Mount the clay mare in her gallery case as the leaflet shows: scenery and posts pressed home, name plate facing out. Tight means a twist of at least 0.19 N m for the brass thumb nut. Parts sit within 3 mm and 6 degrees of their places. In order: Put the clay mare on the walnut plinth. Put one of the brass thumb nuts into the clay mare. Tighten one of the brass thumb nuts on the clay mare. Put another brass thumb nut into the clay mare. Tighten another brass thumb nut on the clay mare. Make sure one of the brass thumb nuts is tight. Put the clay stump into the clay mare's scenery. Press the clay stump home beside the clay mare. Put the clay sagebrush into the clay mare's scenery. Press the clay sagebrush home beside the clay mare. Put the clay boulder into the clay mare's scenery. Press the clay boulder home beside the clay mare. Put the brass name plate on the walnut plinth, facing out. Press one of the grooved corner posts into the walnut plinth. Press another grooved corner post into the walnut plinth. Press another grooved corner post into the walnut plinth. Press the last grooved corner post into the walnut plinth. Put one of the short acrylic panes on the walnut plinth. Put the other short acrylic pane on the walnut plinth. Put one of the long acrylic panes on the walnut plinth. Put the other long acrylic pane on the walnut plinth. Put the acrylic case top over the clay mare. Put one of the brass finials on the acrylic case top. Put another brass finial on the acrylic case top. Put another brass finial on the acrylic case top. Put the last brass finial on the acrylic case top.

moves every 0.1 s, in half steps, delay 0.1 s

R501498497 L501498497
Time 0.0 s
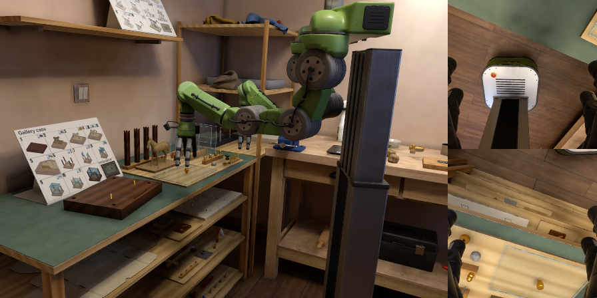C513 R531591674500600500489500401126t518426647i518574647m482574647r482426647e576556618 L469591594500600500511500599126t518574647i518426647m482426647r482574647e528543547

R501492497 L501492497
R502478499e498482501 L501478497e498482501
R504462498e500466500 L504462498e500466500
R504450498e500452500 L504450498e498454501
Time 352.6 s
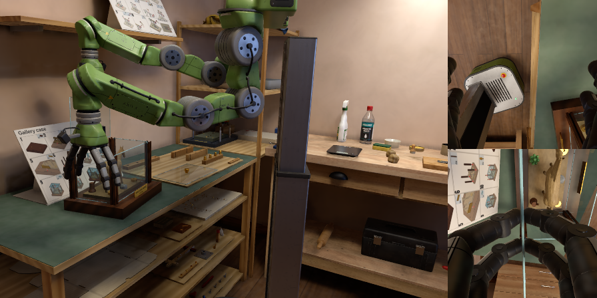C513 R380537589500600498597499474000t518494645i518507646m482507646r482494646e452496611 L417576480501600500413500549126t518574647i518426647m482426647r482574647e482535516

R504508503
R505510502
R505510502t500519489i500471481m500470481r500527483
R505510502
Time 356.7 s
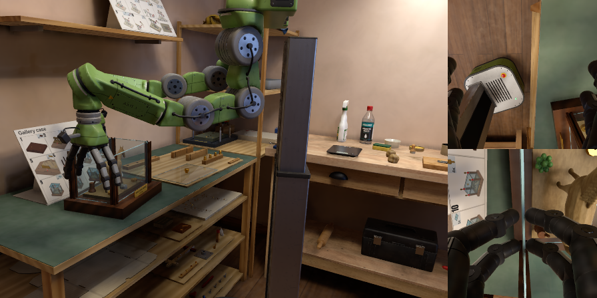C513 R380582588501600500596499474007t518489646i518511646m482512646r482489646e454522610 L417576480501600500413500549126t518574647i518426647m482426647r482574647e482535516

Rt500498501
hold
R504494503m500501500
R504480503
R504462503t500497500i500504500m500503500r500497500
R507444505t500492500i500509500m500509500r500491500
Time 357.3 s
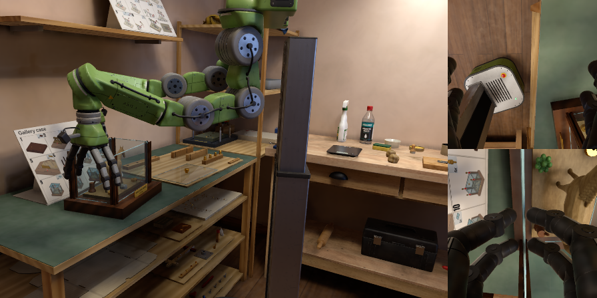C513 R380580588501600500596499474009t518487647i518512646m482513646r482487646e454521610 L417576480501600500413500549126t518574647i518426647m482426647r482574647e482535516

R514434515t500489500i500511500m500511500r500489500
R532430538500502500500
R548430561502504499500
R560442580506508499500
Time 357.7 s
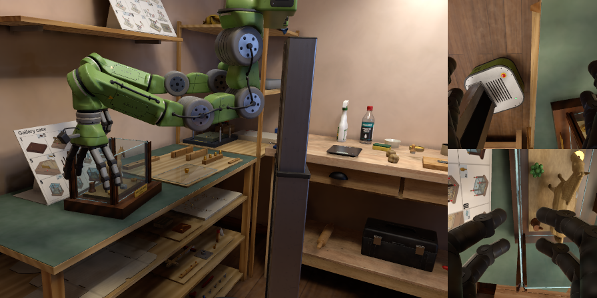C513 R385565595500600500596501472031t518476647i518523646m482523646r482477646e459520614 L417577480501600500413500549126t518574647i518426647m482426647r482574647e482535516

R566454588512514501500
R569466593517516503500
R569474593521518505500
R569486593524520504500
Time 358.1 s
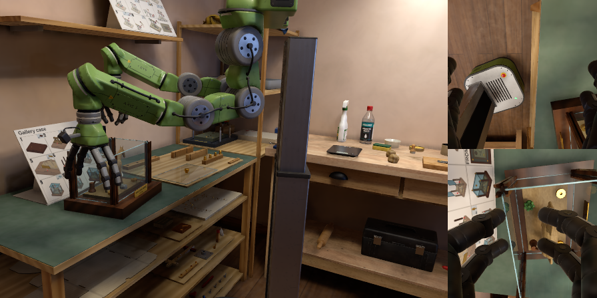C513 R396558612496600508593506464032t518476647i518524646m482524646r482476646e469521620 L417576480501600500413500549126t518574647i518426647m482426647r482574647e482535516

R571496594526520503500
R573508593524522504500e573504522 Le497502499
R574520590521524503500e571516521
R575532588518528500500e559536520 Le497502499
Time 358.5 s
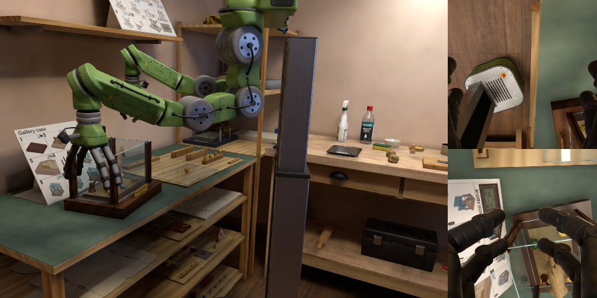C513 R412558633494596526585519451032t518476647i518524646m482524646r482476646e488524626 L417576480501600500413500549126t518574647i518426647m482426647r482574647e482535516

R576546581512530496500
R572556573504534496500
R572568569497536495500
R571578561490536494500
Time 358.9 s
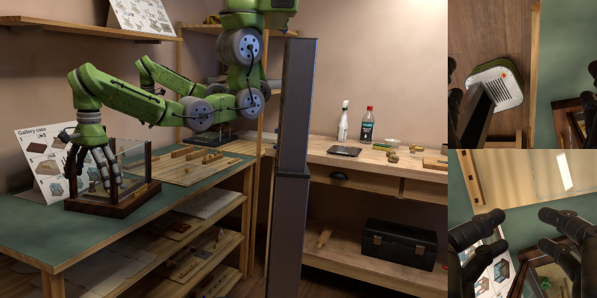C513 R427569649502595530572519433032t518476647i518524646m482524646r482476646e499533631 L417576480501600500413500549126t518574647i518426647m482426647r482574647e482535516

R568582556486536494500
R566586547484536495500e537538515 Le498498501
R564588544482536496500
R563592540485532496500
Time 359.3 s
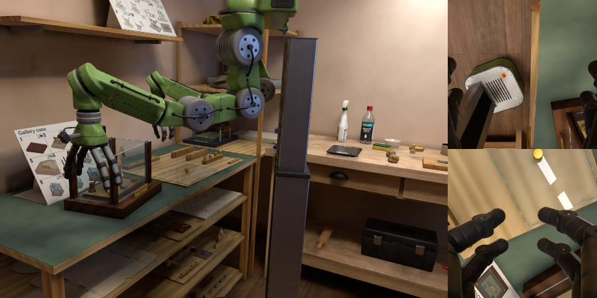C513 R440587659512598516553508415032t518476647i518524646m482524646r482476646e507542634 L417576480500600500413500549126t518574647i518426647m482426647r482574647e482535516

R561592537487528497500
R561592532490522498500
R556588528495518498500
R546578522
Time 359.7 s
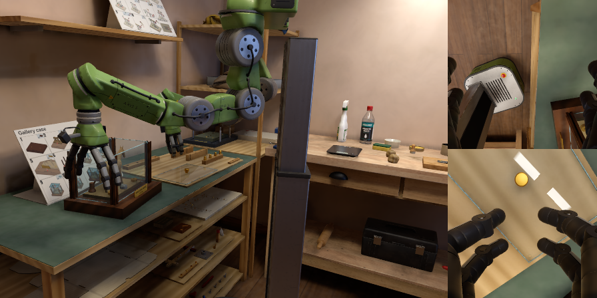C513 R452606666516598506537500407032t518476647i518524646m482524646r482476646e514552635 L417576480500600500413500549126t518574647i518426647m482426647r482574647e482535516

R535560516500504500500
R526542512
R517526507
R510512502
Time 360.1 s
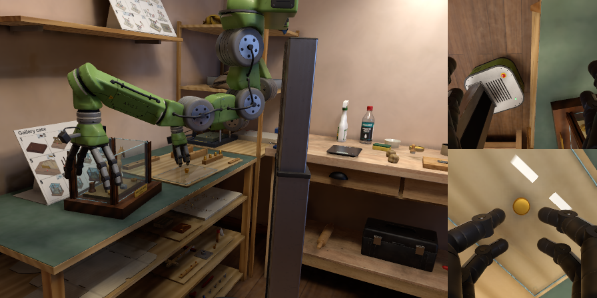C513 R458616668517598506536499407032t518476647i518524646m482524646r482476646e518556634 L417576480501600500413500549126t518574647i518426647m482426647r482574647e482535516

hold
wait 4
R500500500
hold
hold
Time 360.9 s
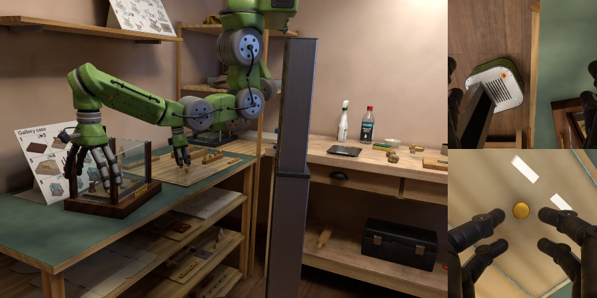C513 R458617668516598506536500407032t518476647i518524646m482524646r482476646e518556634 L417576480501600500413500549126t518574647i518426647m482426647r482574647e482535516

hold
R503508501
R501518502
R501528502
R501532502
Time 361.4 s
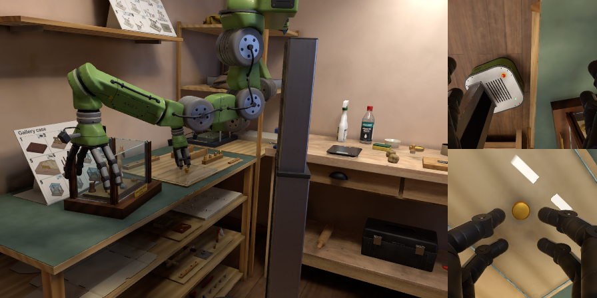C513 R458619668517598506536500407032t518476647i518524646m482524646r482476646e518557634 L417576480501600500413500549126t518574647i518426647m482426647r482574647e482535516

R503528501
R503520501501498502500
hold
hold
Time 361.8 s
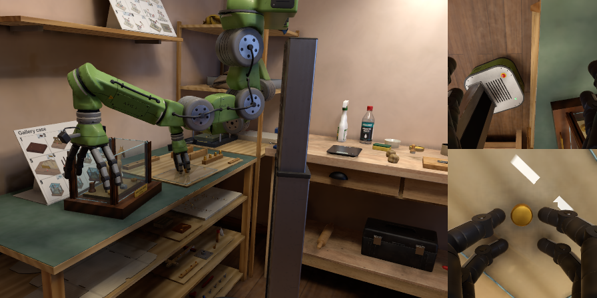C513 R457624669516599506536500407032t518476647i518524646m482524646r482477646e518559634 L417576480501600500413500549126t518574647i518426647m482426647r482574647e482535516

hold
Rt500503500i500498501m500499501r500502501
Rt500505500i500496501m500496501r500504501
Rt500505500r500504500
Rt500505500i500494500m500495500r500506500
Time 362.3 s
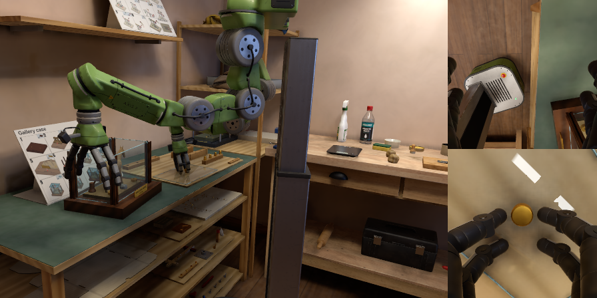C513 R458624668516599506536500407026t518479647i518522647m482522647r482477647e518559634 L417576480501600500413500549126t518574647i518426647m482426647r482574647e482535516

Rt500505500i500494500m500494500r500506500
Rt500505500i500494500r500505500
Rt500500499i500494500m500495500r500505500
Rt500499499i500499499m500495500r500505500
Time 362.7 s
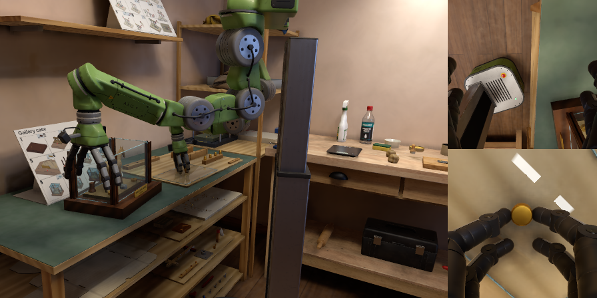C513 R457624668516599506537500407019t518483647i518517648m482518647r482483647e518559634 L417576480501600500413500549126t518574647i518426647m482426647r482574647e482535516

Rm500495500r500505500
Rm500495500r500505500
Rm500495500r500505500
Rm500495500r500505500
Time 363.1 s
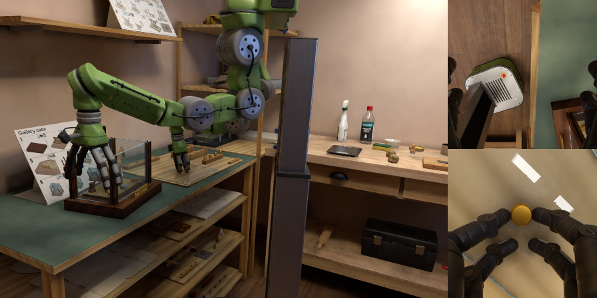C513 R458624668516599506536500407020t518481646i518517647m482513647r482488647e518559634 L418576480500600500413500549126t518574647i518426647m482426647r482574647e482535516

Rm500495500r500505500
Rm500495500r500505500
Ri500497499m500499499r500501499
Rt500506498i500490496m500493496r500508496
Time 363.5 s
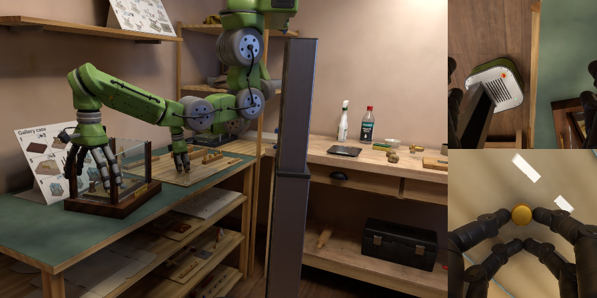C513 R458624668516599506536500407020t518481646i518518647m482508647r482493647e518559634 L417576480501600500413500549126t518574647i518426647m482426647r482574647e482535516

Rt500511496i500483493m500486492r500514492
Rt500514495i500479492m500482491r500518491
Rt500510496i500483493m500486493r500514493
Rt500506498i500489496m500492496r500508496
Rt500504499i500492498m500494498r500506498
Ri500491497
hold
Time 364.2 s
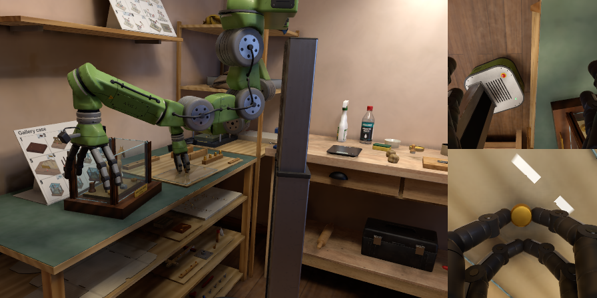C513 R458625668516599506536500407017t518483646i518516646m482507646r482495646e518559634 L417576480501600500413500549126t518574647i518426647m482426647r482574647e482535516

R503498501t500507498i500489496m500491496r500509496
R501482502t500508497i500487495m500489495r500511495
R498462501t500507497i500489496m500491496r500509496
R479436499t500506498i500490497m500492497r500508497
R463418494500498500500t500508497i500489496m500490496r500509496
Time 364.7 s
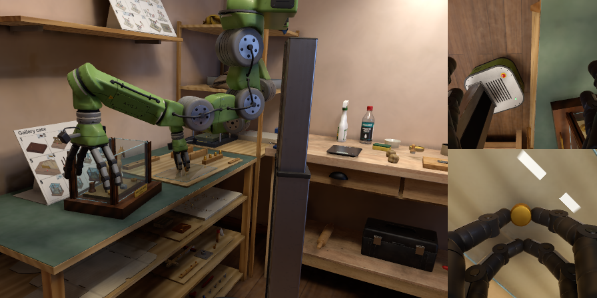C513 R457621668516599506536500407017t518483646i518515646m482506646r482495646e518558634 L417576480501600500413500549126t518574647i518426647m482426647r482574647e482535516

R446408491501496502500t500509496i500486494m500488494r500512494
R438406488499494503500t500511496i500484493m500486493r500514493
R433408487500494504500t500512495i500483492m500485492r500515492
R431408483500494504500t500513495i500481492m500483491r500517491
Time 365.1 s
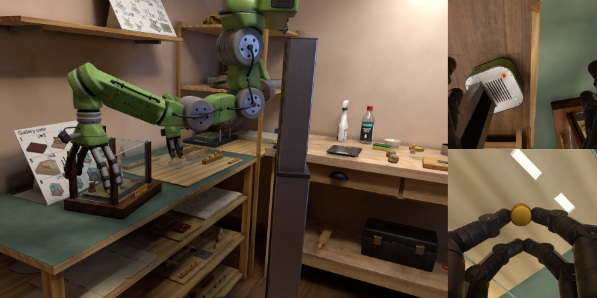C513 R447604667514599507539501408017t518483646i518515647m482506645r482495646e511552636 L417576480501600500413500549126t518574647i518426647m482426647r482574647e482535516

R431410478498492505500e443444511
R431412478498492505500
R431414474498494505500
R432418467499494503500
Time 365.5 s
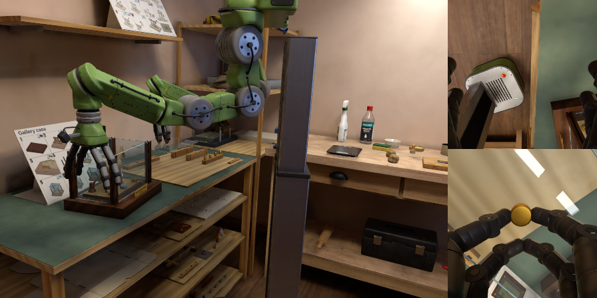C513 R432586662510599507543502410016t518483646i518515646m482506645r482495645e499541638 L417576480501600500413500549126t518574647i518426647m482426647r482574647e482534516

R432418458499492503500
R435424450498492501500
R439432436499492498500
R443438426501492497500
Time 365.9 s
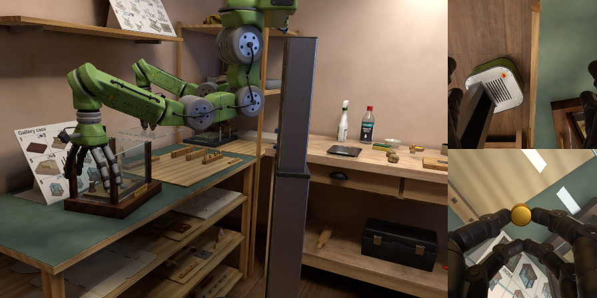C513 R418570654509599507548502412016t518483646i518515646m482506645r482495645e486529637 L417576480501600500413500549126t518574647i518426647m482426647r482574647e482534516

R452452412501492497500
R460464402500494496500
R471482396500494496500
R475490392501494497500
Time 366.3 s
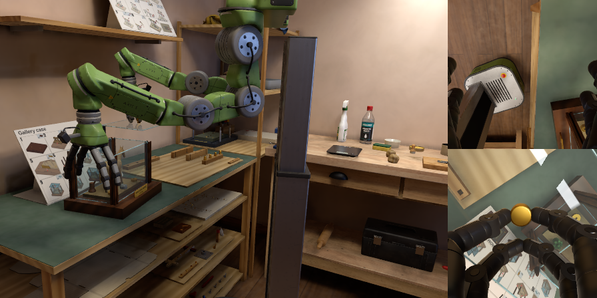C513 R407560636512599508553501415016t518483646i518515646m482506645r482495645e475517631 L417576480501600500413500549126t518574647i518426647m482426647r482574647e482534516

R481504391501494497500
R483510390501494497500
R484518392
R482520393498498501500
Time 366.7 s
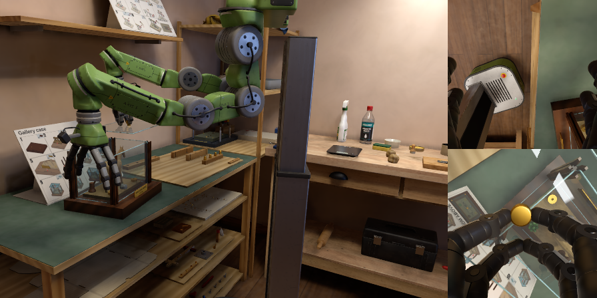C513 R402561610515598510557500418016t518483646i518515646m482506645r482495645e466516617 L417576480501600500413500549126t518574647i518426647m482426647r482574647e483534516

R480524398
R480524405
R483522421
R488518439499500503500
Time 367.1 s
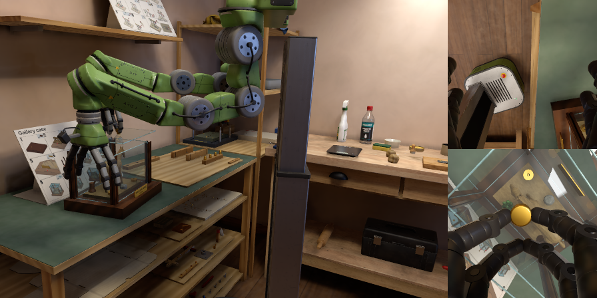C513 R398566588515598510557500418016t518483646i518515646m482506645r482495645e460519607 L417576480501600500413500549126t518574647i518426647m482426647r482574647e483534516

R492512462
R496506478
R500502491
hold
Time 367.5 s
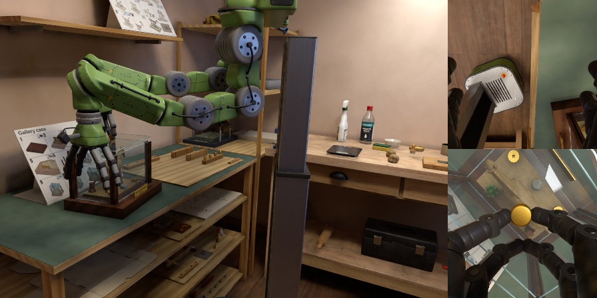C513 R396569580514598510557500418016t518483646i518515646m482506645r482495645e458519603 L417576480501600500413500549126t518574647i518426647m482426647r482574647e483534516

hold
hold
hold
hold
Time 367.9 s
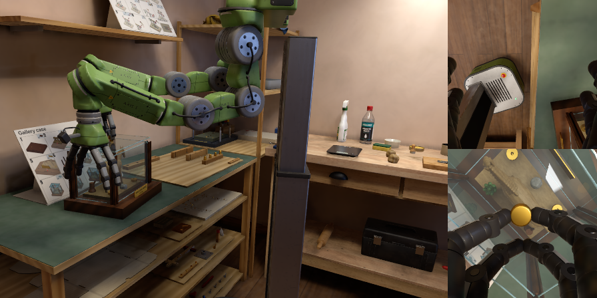C513 R395569580514599510557500418016t518483646i518515646m482506645r482495645e458520603 L417576480501600500413500549126t518574647i518426647m482426647r482574647e483534516

R504496504
R505496506
hold
hold
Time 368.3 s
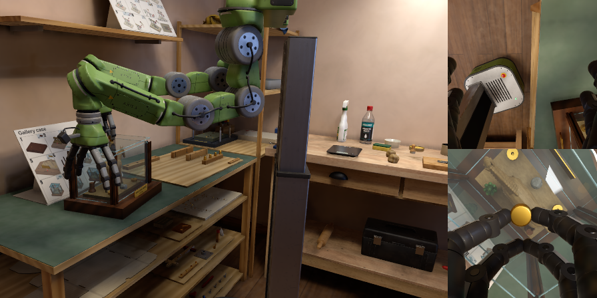C513 R396569580514599510557500418016t518483646i518515646m482506645r482495645e458520604 L417576480501600500413500549126t518574647i518426647m482426647r482574647e483534516

hold
hold
R507498501500502500500
R507502501500504500500
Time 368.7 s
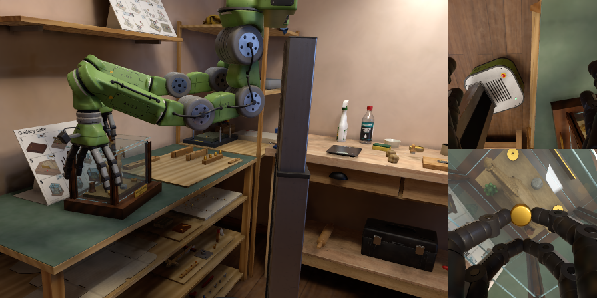C513 R396569580514599510557500418016t518483646i518515646m482506645r482495645e458520604 L417576480501600500413500549126t518574647i518426647m482426647r482574647e483534516

R507506501500504500500
R505506502500504500500e497498499
R505506502e497498499
R504506503t501510496i499486494m500487494r500513493e497500499
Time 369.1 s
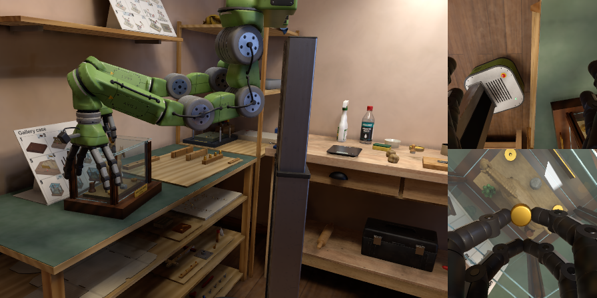C513 R396571580514599509555500416016t518483646i518515646m482506645r482495645e458521604 L417576480501600500413500549126t518574647i518426647m482426647r482574647e483534516

R504504504t500503499i500495498m500496498r500504498e496500497
Rt500499500i500501500m500501500r500499500e496496497
Ri500501500m500501500r500499500
Rt500498500i500501500m500502500r500498500
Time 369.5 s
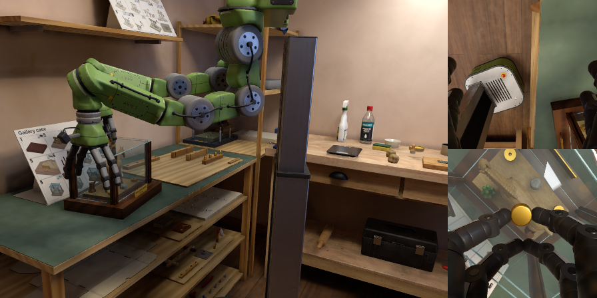C513 R396572580514599509555500416018t518482646i518516647m482507646r482494646e459521604 L417576480501600500413500549126t518574647i518426647m482426647r482574647e483534516

Rt500498500i500502500m500502500r500498500
Rt500494500i500505500m500507500r500493500
Rt500495500m500512501r500487501
Rt500498500i500503500
Rt500502500m500508501
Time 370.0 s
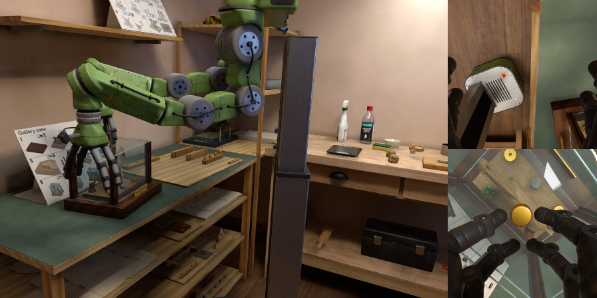C513 R396572580514599509555500416028t518476647i518521647m482513646r482487646e458521604 L417576480501600500413500549126t518574647i518426647m482426647r482574647e483534516

Rr500496500
Rm500502500
hold
hold
R503484501
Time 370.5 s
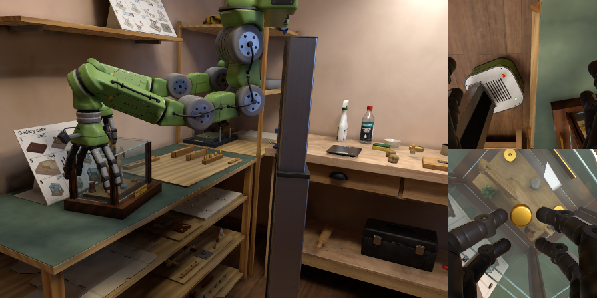C513 R396572580514599509555500416027t518478646i518522647m482521647r482479647e458521604 L417576480501600500413500549126t518574647i518426647m482426647r482574647e483534516

R504468504t500502500i500498500m500498500r500502500
R504462516t500504499i500493498m500493498r500507498
R504470536t500502500i500498500m500498500r500502500
R508472565t500505499i500492498m500493498r500507498
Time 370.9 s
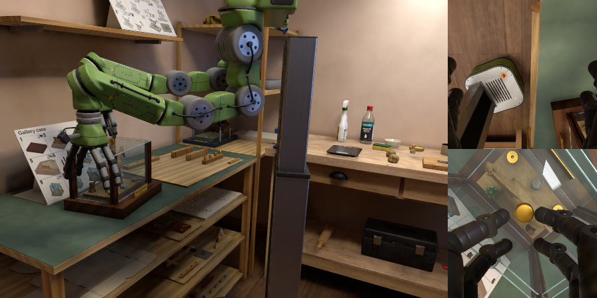C513 R396566583514599509555500416021t518481646i518518646m482517646r482483646e459518605 L417576480501600500413500549126t518574647i518426647m482426647r482574647e483534516

R514472591t500499501i500502501m500502501r500498501
R524480606500504500500
R531490612500506500500r500496501
R536500612499512503500i500502500
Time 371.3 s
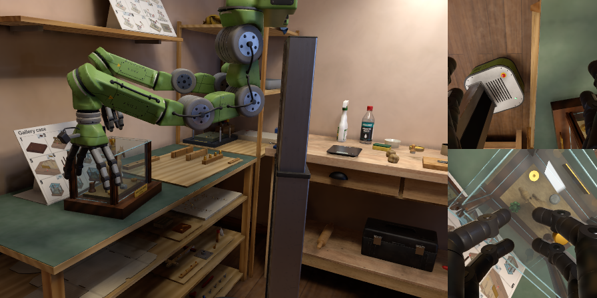C513 R399562600513599508553500415021t518481647i518518647m482518646r482482646e463517613 L417576480501600500413500549126t518574647i518426647m482426647r482574647e483534516

R539508610498520505500
R543516608498524505500
R545520607498526505500
R546524605499530507500
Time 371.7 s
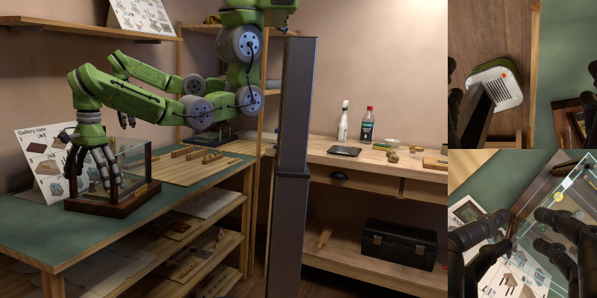C513 R407565626509599504539500408023t518481647i518520646m482519647r482481647e476524628 L417576480501600500413500549126t518574647i518426647m482426647r482574647e482534516

R547526604498532510500
R549530603498532510500
R553530601500532509500
R554532598500534509500
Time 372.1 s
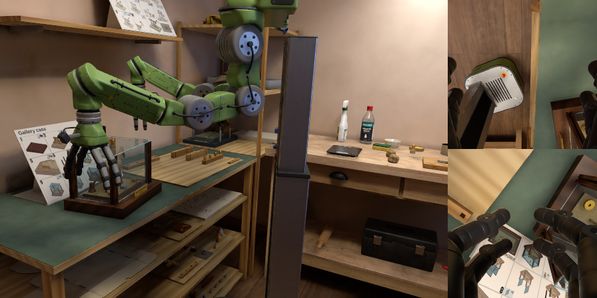C513 R415570644503600501519501402023t518481647i518520646m482519647r482481647e484532635 L417576480501600500413500549126t518574647i518426647m482426647r482574647e482534516

R556534595501534511500
R557536592501536511500
R559538591500536509500
R561540590502536508500
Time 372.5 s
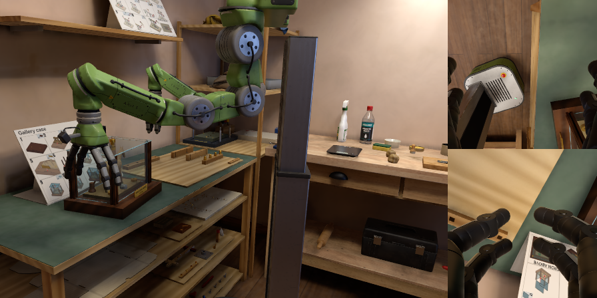C513 R427578666494600501491500400023t518481647i518520646m482519647r482481647e497545641 L417576480501600500413500549126t518574647i518426647m482426647r482574647e482534516

R563540587502536508500
R566542583504536507500
R569542580504534507500
R572544578504534507500
